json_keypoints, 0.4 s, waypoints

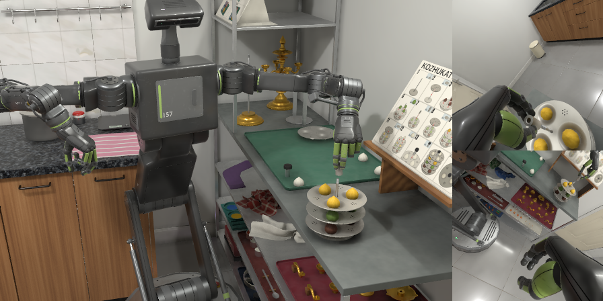R 279 -379 223, -7 -22 -97, 26 94 -23, 18, tips 15 31 124, 23 63 126, 6 63 125, -10 40 66, -21 39 60. L 576 306 223, 4 -3 -100, -80 59 -5, 12, tips 15 -32 124, 24 -60 125, 6 -57 125, -10 -43 56, -22 -42 51. Base. Camera 1650 -538 800, -84 38 -37, 42 91 -1
{"right": {"points": [287.0, -352.5, 339.7, 274.0, -396.4, 227.2, 283.7, -361.0, 218.6], "thumb": [15.0, 30.6, 124.4], "index": [23.3, 63.4, 125.7], "middle": [6.1, 63.1, 125.3], "ring": [-10.1, 40.4, 66.0], "little": [-21.1, 39.0, 59.7]}, "left": {"points": [571.1, 309.1, 343.1, 562.8, 315.0, 222.5, 588.4, 296.1, 224.0], "thumb": [14.7, -31.6, 123.9], "index": [23.7, -59.6, 125.4], "middle": [5.8, -57.3, 125.1], "ring": [-10.2, -43.3, 55.8], "little": [-22.0, -41.8, 50.5]}, "base": [0.0, 0.0, 0.000]}

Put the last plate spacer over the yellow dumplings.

{"right": {"points": [287.0, -352.6, 339.6, 274.2, -396.5, 227.1, 283.9, -361.3, 218.5], "thumb": [14.9, 31.5, 124.4], "middle": [6.0, 62.8, 125.1], "ring": [-10.2, 40.7, 65.9], "little": [-20.8, 39.0, 59.6]}, "left": {"points": [570.5, 308.5, 331.2, 566.3, 311.0, 210.9, 582.4, 299.2, 211.8], "thumb": [14.8, -38.7, 122.0], "index": [23.1, -55.2, 124.0], "middle": [6.2, -52.5, 122.6], "ring": [-10.3, -43.5, 55.6], "little": [-21.6, -41.8, 50.4]}, "base": [0.0, 0.1, 0.000]}
